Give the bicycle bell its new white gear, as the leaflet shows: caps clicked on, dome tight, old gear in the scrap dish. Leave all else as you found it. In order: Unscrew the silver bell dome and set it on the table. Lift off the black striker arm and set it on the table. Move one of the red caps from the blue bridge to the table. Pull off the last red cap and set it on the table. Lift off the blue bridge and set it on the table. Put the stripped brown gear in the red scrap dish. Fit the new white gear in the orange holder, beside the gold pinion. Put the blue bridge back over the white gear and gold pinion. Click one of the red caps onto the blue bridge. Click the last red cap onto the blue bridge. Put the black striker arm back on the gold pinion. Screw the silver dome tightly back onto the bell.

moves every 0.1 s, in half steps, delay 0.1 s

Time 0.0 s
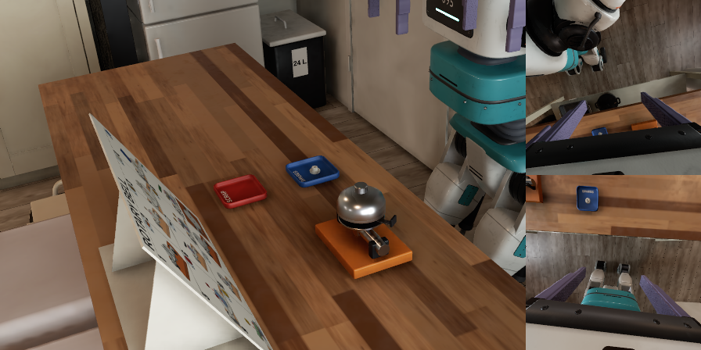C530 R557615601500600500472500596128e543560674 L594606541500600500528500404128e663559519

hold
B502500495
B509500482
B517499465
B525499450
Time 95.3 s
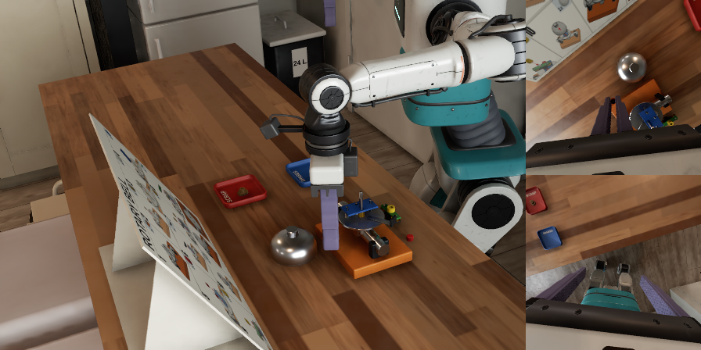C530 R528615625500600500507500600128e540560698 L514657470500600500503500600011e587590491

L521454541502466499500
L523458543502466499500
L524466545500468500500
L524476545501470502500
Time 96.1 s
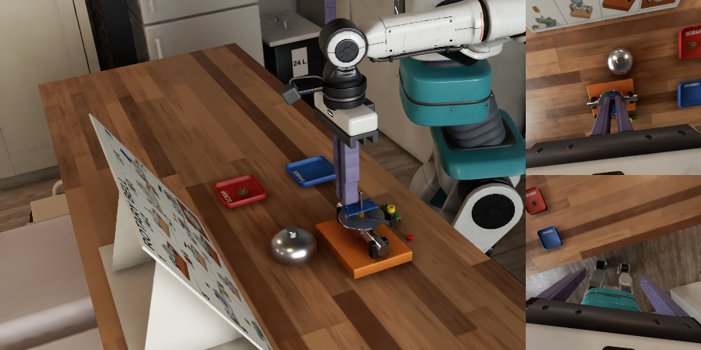C530 R528615625500600500507500600128e540560698 L522650484500600500464500593011e596580495

L500506500500500500500
L500502500
hold
hold
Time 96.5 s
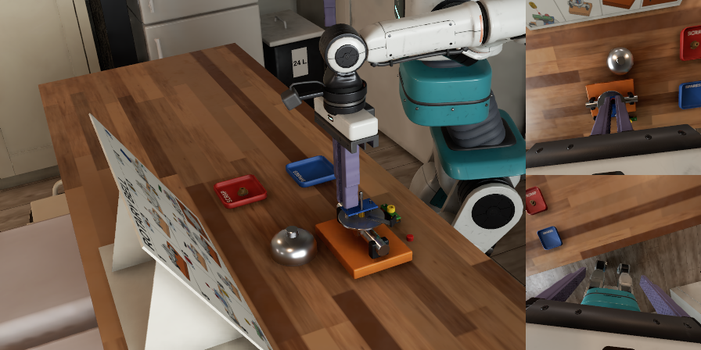C530 R528615625500600500507500600128e540560698 L522651484500600500464500593011e596580495

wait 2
L499504498
L499508498
L500510500
L500510500
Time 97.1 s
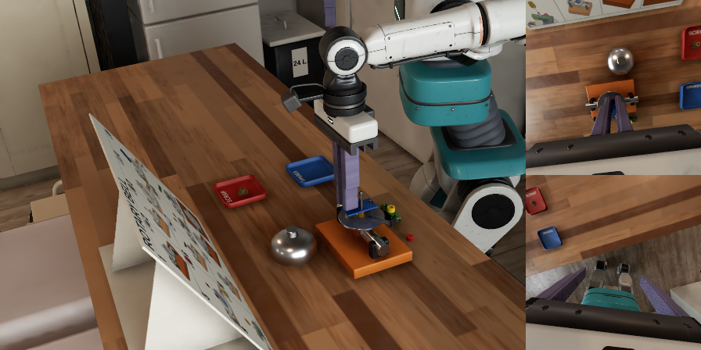C530 R528615625500600500507500600128e540560698 L522653484500600500464500593011e596581495

L500510500
L500510500
L500510500
L500512500
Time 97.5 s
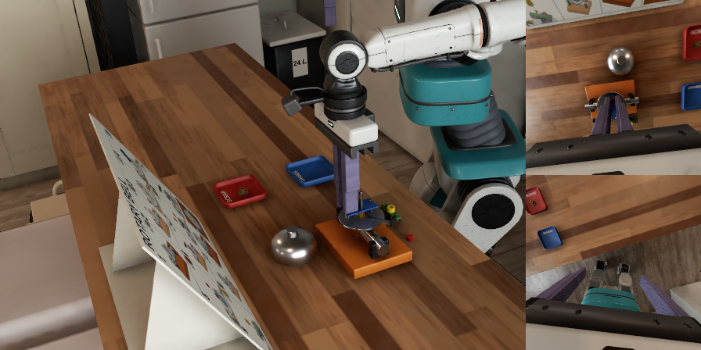C530 R528614625500600500507500600128e540560698 L522654484500600500464500593011e596581495

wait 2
L500506500
L500502500500500500511
L500500500
hold
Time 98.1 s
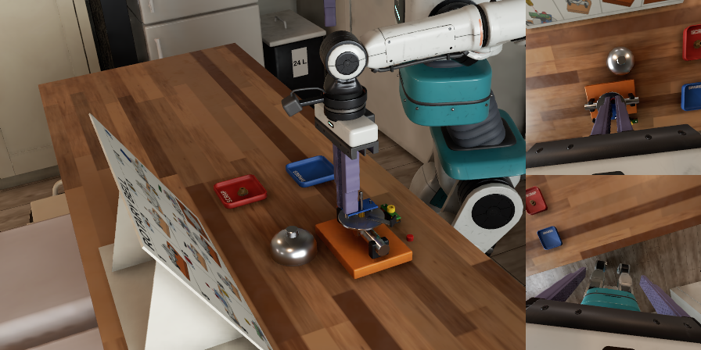C530 R528615625500600500507500600128e540560698 L522654484500600500464500593011e596581495

hold
hold
L500500500
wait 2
L500492500
L502480499500500500503
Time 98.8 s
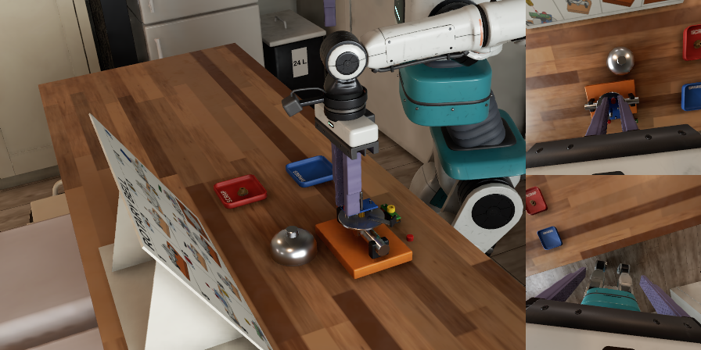C530 R528615625500600500507500600128e540560698 L522653484500600500464500593022e596581495

L508450501
L520426503e517484510
L544438505
L566472505
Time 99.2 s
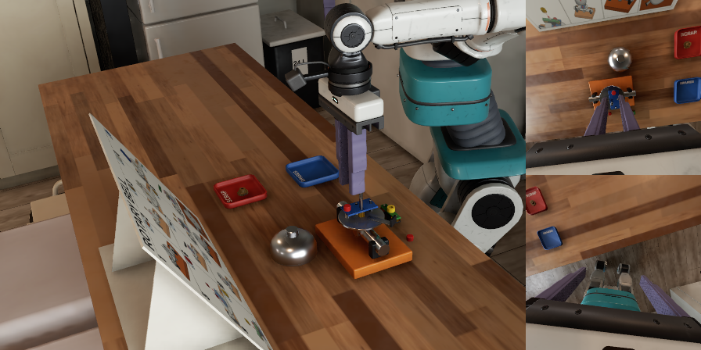C530 R528615625500600500507500600128e540560698 L527641484500600500464500593025e601577498

L582516506
L586550508
L573578507
L554592504
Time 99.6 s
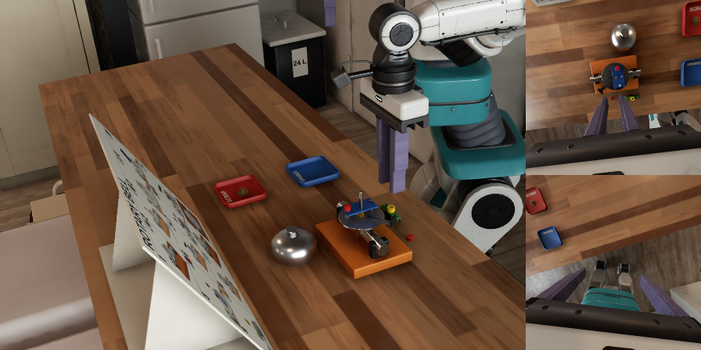C530 R528615625500600500507500600128e540560698 L544650486499600500464500593025e618577503

L532590503
L516576501
L506554501
L503534500
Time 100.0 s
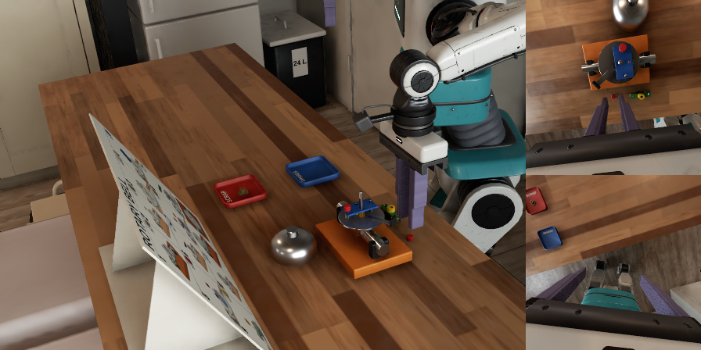C530 R528615625500600500507500600128e540560698 L549667486500600500464500593025e619579503

L501516502
L500504500
hold
hold
L500500500
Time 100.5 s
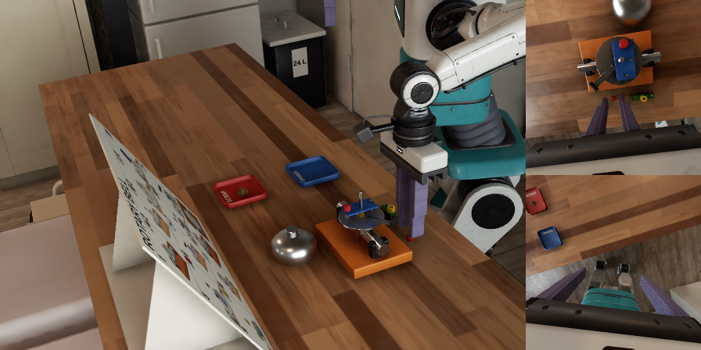C530 R528615625500600500507500600128e540560698 L549669486500600500464500593025e619579503

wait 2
L500512500
L500524500
L500524500
L500516500
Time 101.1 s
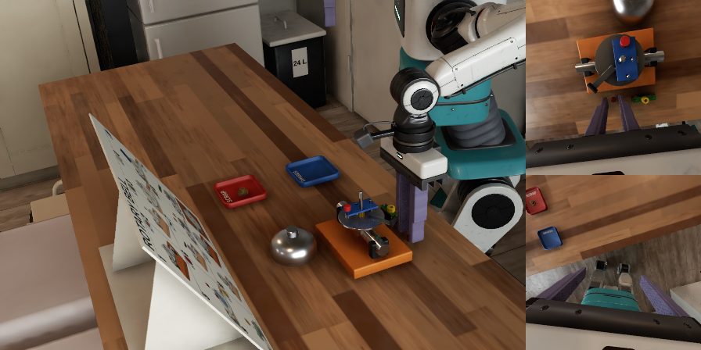C530 R528615625500600500507500600128e540560698 L549673486500600500464500593025e618580502

hold
hold
L500500500500500500475
hold
hold
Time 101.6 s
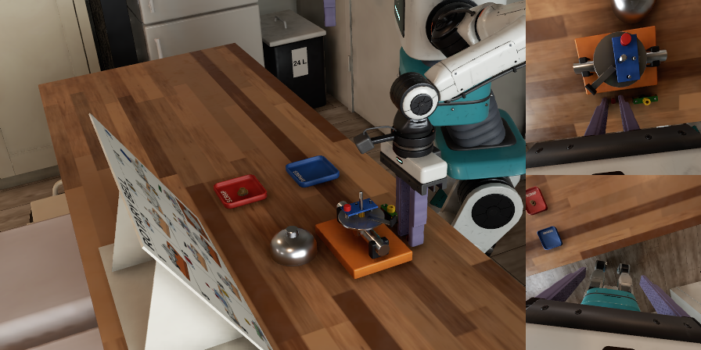C530 R528615625500600500507500600128e540560698 L549674486500600500464500593025e618580502

hold
hold
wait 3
L500492500
L498480501
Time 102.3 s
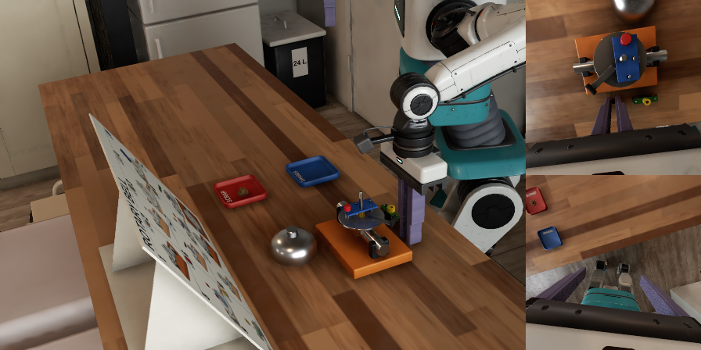C530 R528615625500600500507500600128e540560698 L549674486500600500464500593011e618580502

L493452500e505500504
L481426502
L464414502
L449414506
